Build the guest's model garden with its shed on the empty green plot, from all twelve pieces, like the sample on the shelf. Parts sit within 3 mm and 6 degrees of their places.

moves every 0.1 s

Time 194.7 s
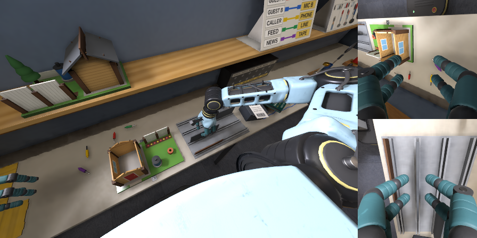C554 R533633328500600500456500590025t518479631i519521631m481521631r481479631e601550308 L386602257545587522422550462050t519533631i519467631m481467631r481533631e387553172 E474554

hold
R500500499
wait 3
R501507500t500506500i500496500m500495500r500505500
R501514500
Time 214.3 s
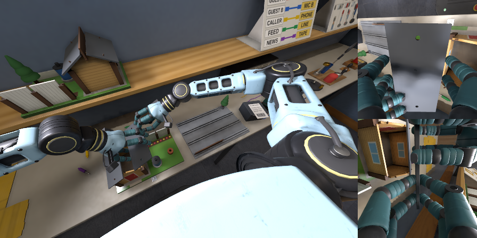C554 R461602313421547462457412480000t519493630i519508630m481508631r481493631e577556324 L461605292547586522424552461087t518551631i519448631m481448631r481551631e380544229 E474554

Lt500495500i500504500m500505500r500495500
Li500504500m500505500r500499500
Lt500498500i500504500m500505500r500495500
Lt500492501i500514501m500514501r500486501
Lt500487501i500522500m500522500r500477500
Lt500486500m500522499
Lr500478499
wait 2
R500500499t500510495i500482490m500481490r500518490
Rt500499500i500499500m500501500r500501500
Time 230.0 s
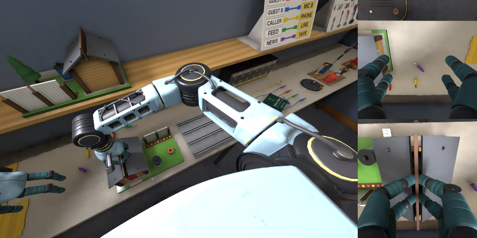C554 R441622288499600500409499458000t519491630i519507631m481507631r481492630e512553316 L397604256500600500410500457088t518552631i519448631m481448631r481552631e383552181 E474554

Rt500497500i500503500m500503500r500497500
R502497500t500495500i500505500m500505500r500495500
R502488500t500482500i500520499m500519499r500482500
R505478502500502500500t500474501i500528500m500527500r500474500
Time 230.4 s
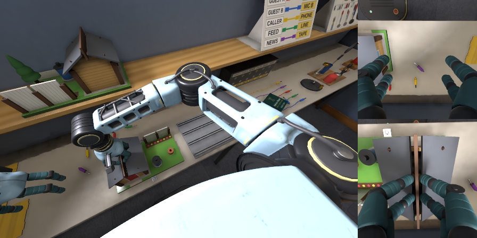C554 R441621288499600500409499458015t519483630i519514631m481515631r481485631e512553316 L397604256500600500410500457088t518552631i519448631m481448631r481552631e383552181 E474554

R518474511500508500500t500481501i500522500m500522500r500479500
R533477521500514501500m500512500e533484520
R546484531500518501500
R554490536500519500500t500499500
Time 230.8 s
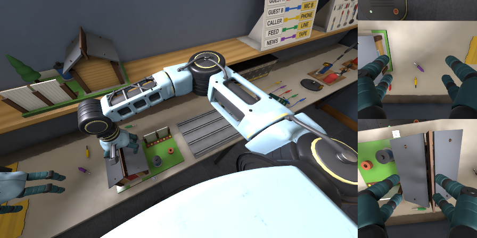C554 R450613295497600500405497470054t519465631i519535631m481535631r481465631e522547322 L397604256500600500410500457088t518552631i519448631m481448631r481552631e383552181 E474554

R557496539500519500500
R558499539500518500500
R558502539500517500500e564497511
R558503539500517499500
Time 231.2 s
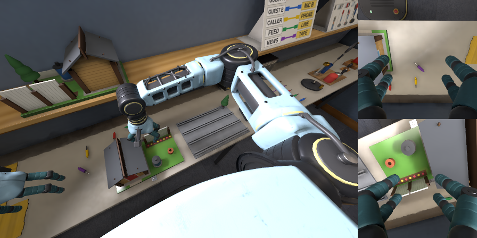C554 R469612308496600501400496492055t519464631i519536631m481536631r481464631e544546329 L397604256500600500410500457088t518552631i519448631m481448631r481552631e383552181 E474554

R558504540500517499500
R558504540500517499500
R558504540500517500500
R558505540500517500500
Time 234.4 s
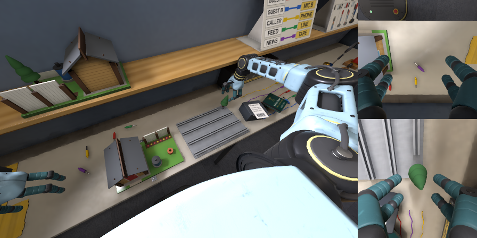C554 R579629387496600507457492590048t519468631i519532631m481532631r481468631e598553311 L396604256500600500410500457088t518552631i519448631m481448631r481552631e382552181 E474554

R498525501t500505500i500495500m500495500r500505500
R498527501t500505500i500495500m500495500r500505500
R500526501501501500500t500505500i500495500m500495500r500505500
R499524500t500506500i500495500m500494500r500505500
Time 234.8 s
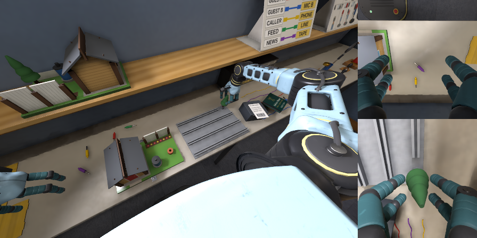C554 R578639387496600507457492590037t519474631i519527631m481527631r481473631e595556313 L396604256500600500410500457088t518552631i519448631m481448631r481552631e383552181 E474554

R499520500t500506500i500495500m500494500r500505500
R500512500t500506500i500495500m500494500r500505500
R500505499t500506500i500495500m500494500r500505500
Rt500506500i500495500m500494500r500505500
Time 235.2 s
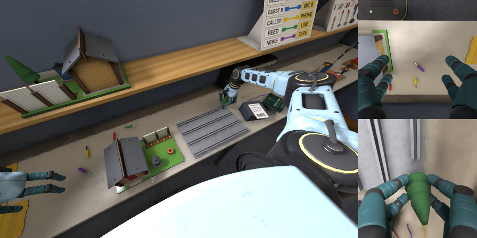C554 R578643388496600507457492590024t519482631i519521631m481520631r481479631e593558314 L396604256500600500410500457088t518552631i519448631m481448631r481552631e383552181 E474554

Rt500503500i500495500m500494500r500505500
Rt500500499i500495500m500500499r500505500
Ri500499500r500505500
Rr500505500
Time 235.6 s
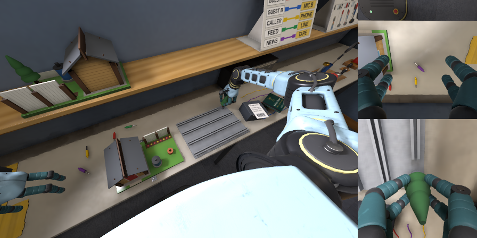C554 R578643388496600507457492590021t519482631i519519632m481520631r481483631e593558314 L396604256500600500410500457088t518552631i519448631m481448631r481552631e383552181 E474554

Rr500506500
Rt500502499i500494498m500496499r500504498
R500495499t500506498i500487496m500489497r500510496
R500485499t500509497i500481493m500483494r500516493
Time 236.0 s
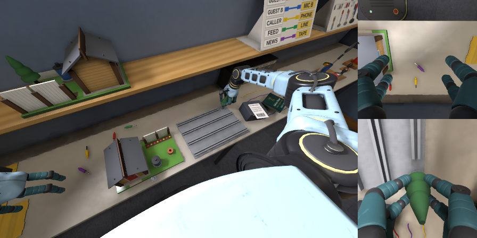C554 R578642387497600507457492590018t519483630i519518631m481517630r481483631e593558314 L396604256500600500410500457088t518552631i519448631m481448631r481552631e382552181 E474554

R496477495500500500500i500485495m500487496r500515494
R487474487i500484493m500487495r500517493
R475479475499500500500t500509497i500483493m500486495
R463486464e516490487
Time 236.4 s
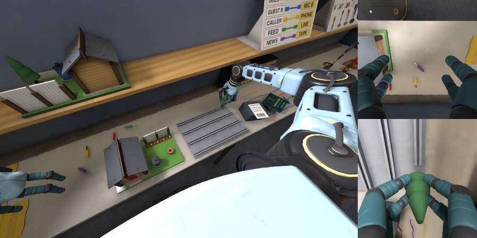C554 R573635382497600507457492590017t519484630i519517631m481516630r481483632e598555311 L396604256500600500410500457088t518552631i519448631m481448631r481552631e382552181 E474554

R454492457498500499500e512492489
R450495453e508495493
R449497452
R448498451498500500500
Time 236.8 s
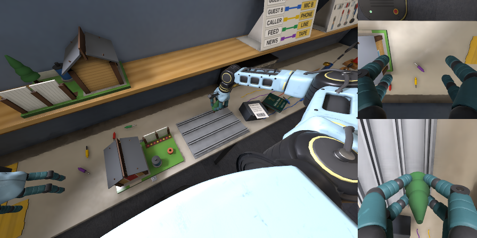C554 R556633367498600506457494590016t519484630i519517631m481516630r481483632e601552307 L396604256500600500410500457088t518552631i519448631m481448631r481552631e383552181 E474554

R448498452
R448498451498500500500
R449498452498500500500
R449498452
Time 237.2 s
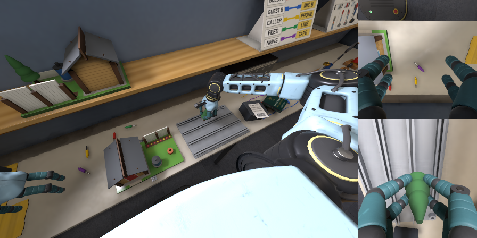C554 R537632351499600505457495590016t519485630i519517631m481516630r481483632e600553309 L396604256500600500410500457088t518552631i519448631m481448631r481552631e383552181 E474554

R449499452498500500500e481498518
R449499452
R449499452498500500500
R449499452
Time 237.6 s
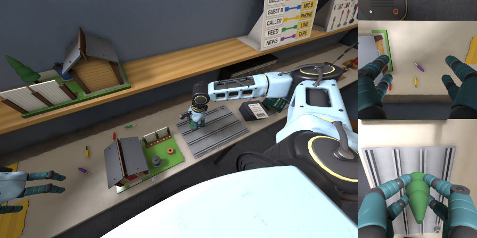C554 R519632334500600503458497590016t519485630i519517631m481516630r481483632e592553316 L396604256500600500410500457088t518552631i519448631m481448631r481552631e383552181 E474554

R449498452498500500500
R449498452e454505523
R450498452498500500500e449503522
R450499453
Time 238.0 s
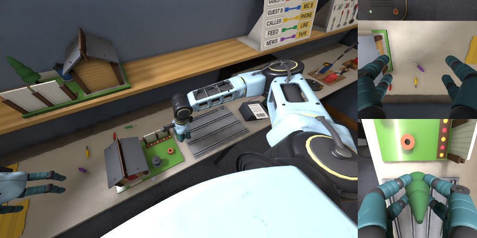C554 R501632318500600502458499591016t519485630i519517631m481516630r481483632e576555324 L396604256500600500410500457088t518552631i519448631m481448631r481552631e383552181 E474554

R457501458498500500500
R467504467
R479506479
R490504489
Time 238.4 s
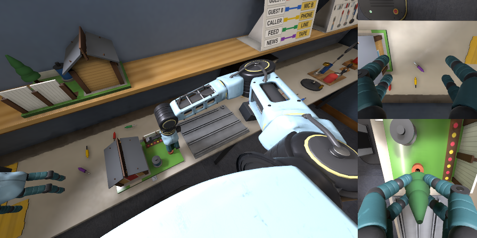C554 R490633308501600500458500591016t519485630i519517631m481516630r481483632e561557328 L396604256500600500410500457088t518552631i519448631m481448631r481552631e383552181 E474554

hold
Rt499505499i500488496m500491497r500513495
hold
hold
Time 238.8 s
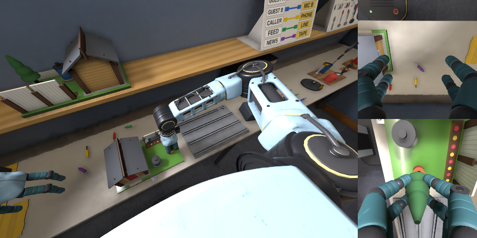C554 R489634307500600500458500591016t519484630i519517631m481516630r481484631e560558328 L396604256500600500410500457088t518552631i519448631m481448631r481552631e383552181 E474554

R501502501500500503500r500511496
R502504502500500504500
R502505502501500505500
R502504501
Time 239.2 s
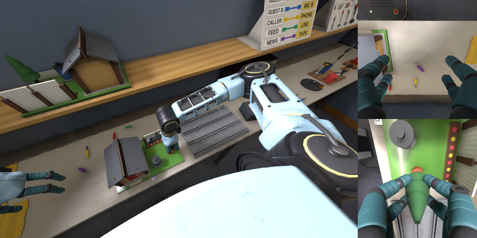C554 R489635308496600501458498591016t519484630i519516631m481516630r481484631e562558328 L396604256500600500410500457088t518552631i519448631m481448631r481552631e383552181 E474554

R502504500
R501504500500500501500
R501506500
R501506500
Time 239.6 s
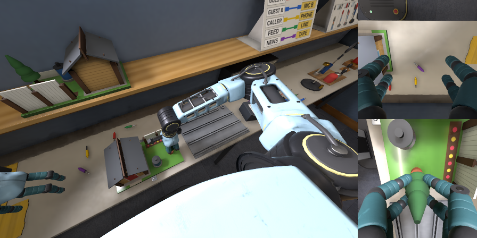C554 R490637308495600501458497591016t519484630i519516631m481516630r481484631e563559328 L396604256500600500410500457088t518552631i519448631m481448631r481552631e383552181 E474554

hold
R501504500i500488495r500512495
Rt499507498i500486495m500489496r500514495
Rt499508497i500485494m500487495r500516494
Ri500484494
R501503500
R501499500
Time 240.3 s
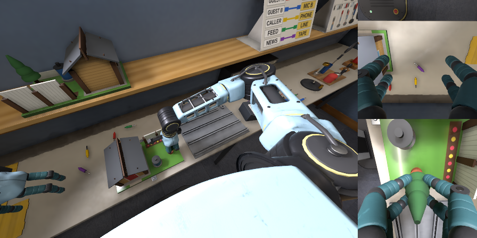C554 R489637308495600501458497591016t519484630i519517631m481516630r481484631e563559328 L396604256500600500410500457088t518552631i519448631m481448631r481552631e383552181 E474554

R501494500
R501493499
Rt500505498i500489496m500491497r500512496
hold
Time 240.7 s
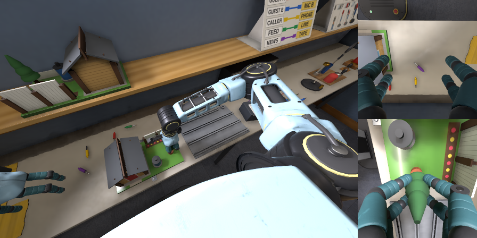C554 R490635308495600501458497591016t519484630i519517631m481516630r481484631e563559328 L396604256500600500410500457088t518552631i519448631m481448631r481552631e383552181 E474554

hold
R501500500
hold
hold
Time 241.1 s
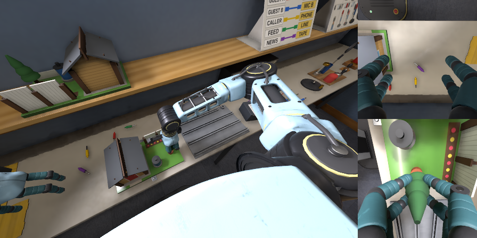C554 R490635308495600501458497591016t519485630i519517631m481516630r481484631e563559328 L396604256500600500410500457088t518552631i519448631m481448631r481552631e383552181 E474554

R501500500499500499500
R501500500499500498500
R500501500
R501503499499500499500
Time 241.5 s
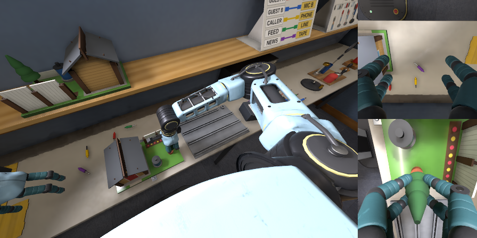C554 R490635308496600500458499591016t519485630i519517631m481516630r481484631e562559328 L396604256500600500410500457088t518552631i519448631m481448631r481552631e383552181 E474554

R501505499
R501506499
R501505500
Rt499505498i500488495r500512495
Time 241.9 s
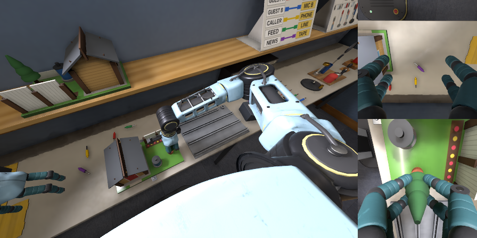C554 R489637308497600499458500591016t519485630i519517631m481516630r481484631e562560328 L396604256500600500410500457088t518552631i519448631m481448631r481552631e383552181 E474554

Rt499506498i500486495m500489496r500514495
Rt499507497i500484494m500487495r500516494
Rt499508497r500516493
R501502500
R501498500
R501494499e500494501
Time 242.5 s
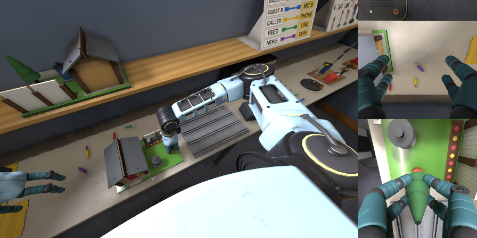C554 R490637308497600499458500591016t519485630i519517631m481516630r481484631e562560328 L396604256500600500410500457088t518552631i519448631m481448631r481552631e383552181 E474554

R501493499
R501494499t499504499i500489496m500491497r500511496
hold
hold
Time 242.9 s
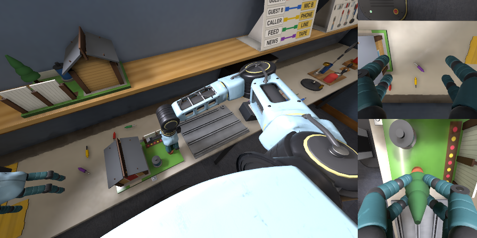C554 R490635308497600499458500591016t519484630i519516631m481516630r481484630e562558328 L396604256500600500410500457088t518552631i519448631m481448631r481552631e383552181 E474554

hold
R501500500
R501501500
R501502499
R501504499
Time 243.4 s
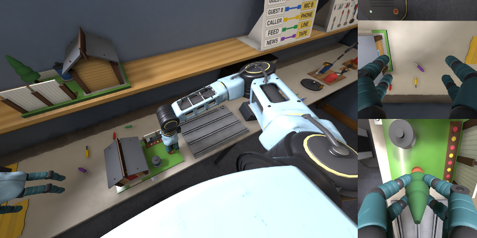C554 R490635308497600499458500591016t519484630i519516631m481516630r481484631e562558328 L396604256500600500410500457088t518552631i519448631m481448631r481552631e383552181 E474554

R501505499
R501506499
R501505500
hold
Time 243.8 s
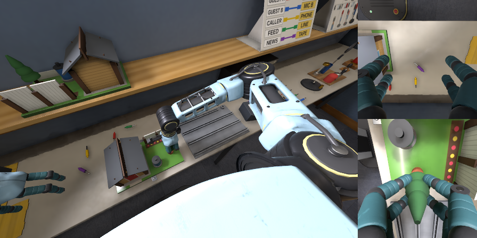C554 R489637308497600499458499591016t519484630i519516631m481516630r481484631e562559328 L396604256500600500410500457088t518552631i519448631m481448631r481552631e383552181 E474554

R501503500t500506498i500487496m500490496r500512496
Rt500507497i500486495m500488495r500514495
Rt500508497i500484494m500487495r500516494
R501502500t499508497
R501498499
R501494499
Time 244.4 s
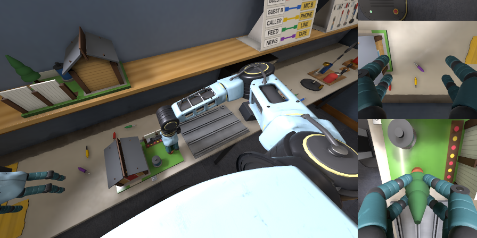C554 R489637308497600499458500591015t519485630i519516631m481516630r481484631e562559328 L396604256500600500410500457088t518552631i519448631m481448631r481552631e383552181 E474554

R501493499501500500500
Rt499504499i500489496m500491497r500511496
R501497499
hold
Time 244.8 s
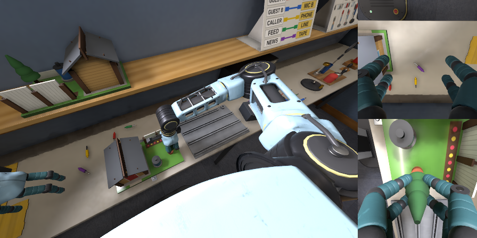C554 R490635308497600500458499591016t519485630i519516631m481516630r481484631e562558328 L396604256500600500410500457088t518552631i519448631m481448631r481552631e383552181 E474554

R501499500
hold
R502501500
R502503500499500499500
R502504500
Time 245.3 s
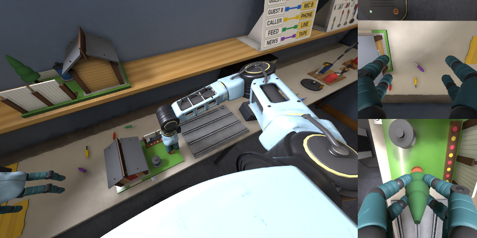C554 R490635308497600499458499591016t519485630i519516631m481516630r481484631e562558328 L396604256500600500410500457088t518552631i519448631m481448631r481552631e383552181 E474554

R501504500
R501505499
R501505499
R501504499
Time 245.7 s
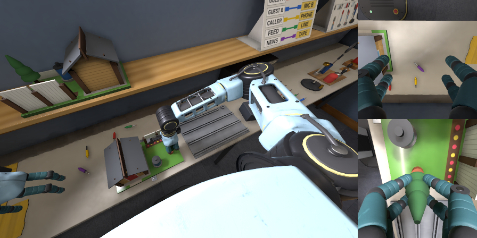C554 R490637308498600499458500591016t519485630i519516631m481516630r481484631e561559328 L396604256500600500410500457088t518552631i519448631m481448631r481552631e383552181 E474554

hold
hold
hold
R501503500
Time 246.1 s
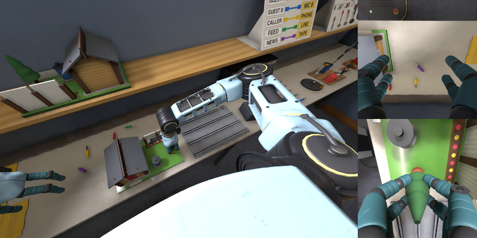C554 R490638308498600499458500591016t519484630i519516631m481516630r481484631e561559328 L396604256500600500410500457088t518552631i519448631m481448631r481552631e383552181 E474554

R501507500
R501510499
R501510499
R501507499
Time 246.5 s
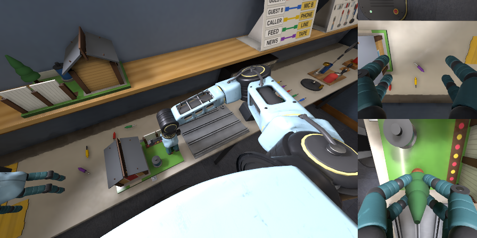C554 R490641308498600499458500591016t519484630i519516631m481516630r481484631e561561328 L396604256500600500410500457088t518552631i519448631m481448631r481552631e383552181 E474554

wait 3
R501499500i500492497m500494497r500508497
Rt500501499i500497499m500498499r500503499
Rt500499500i500501500m500501500r500499500
R501497500t500496500i500503500m500503500r500497500
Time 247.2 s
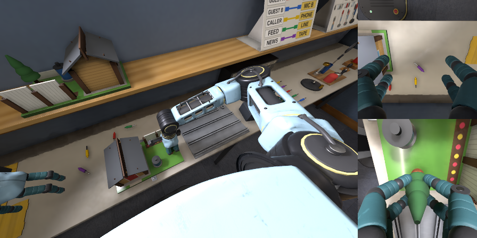C554 R490641308498600499458500591017t519484630i519517631m481517630r481484631e561561328 L396604256500600500410500457088t518552631i519448631m481448631r481552631e383552181 E474554

R501488499t500495500i500505500m500505500r500495500
R502477499t499483500i500517500m500517500r500483500
R502464499t499485501r500484500e506480502
R504456501t500490501i500510500m500510500r500489500
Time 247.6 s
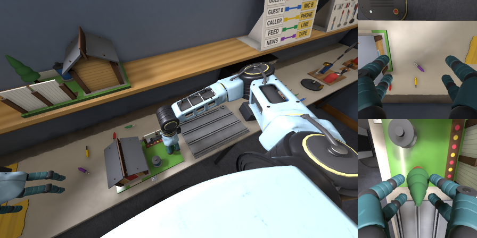C554 R490635308498600499458500591044t519470631i519530631m481529631r481471631e562558328 L396604256500600500410500457088t518552631i519448631m481448631r481552631e383552181 E474554

R517455508r500496500
R533460517
R545466524
R550472526
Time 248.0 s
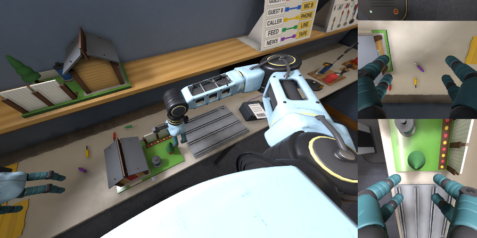C554 R499620313497600499458500591050t519467631i519533631m481533631r481467631e575551325 L396604256500600500410500457088t518552631i519448631m481448631r481552631e383552181 E474554

R544479523
R534485517
R520492510
hold
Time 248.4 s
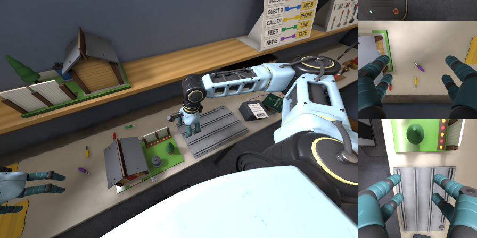C554 R511614319497600499458500591050t519467631i519533631m481533631r481467631e588549319 L396604256500600500410500457088t518552631i519448631m481448631r481552631e383552181 E474554

hold
hold
hold
hold
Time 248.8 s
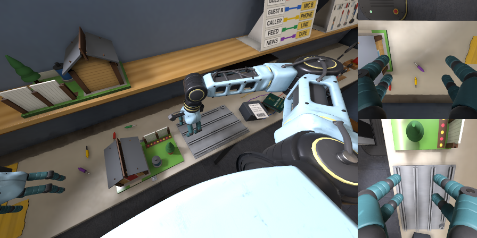C554 R512614320498600499458500591050t519467631i519533631m481533631r481467631e589549318 L396604256500600500410500457088t518552631i519448631m481448631r481552631e383552181 E474554

hold
hold
hold
hold
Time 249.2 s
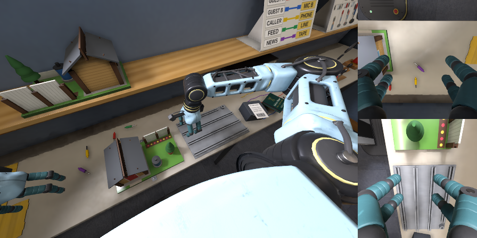C554 R512614320498600499458500591050t519467631i519533631m481533631r481467631e589549318 L396604256500600500410500457088t518552631i519448631m481448631r481552631e383552181 E474554

hold
hold
hold
hold
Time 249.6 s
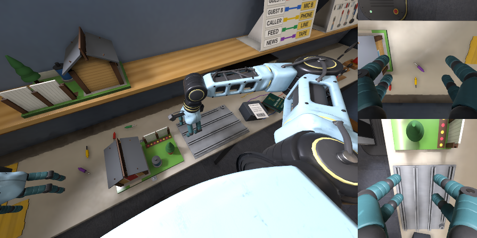C554 R512614320498600499458500591050t519467631i519533631m481533631r481467631e589549318 L396604256500600500410500457088t518552631i519448631m481448631r481552631e383552181 E474554

done
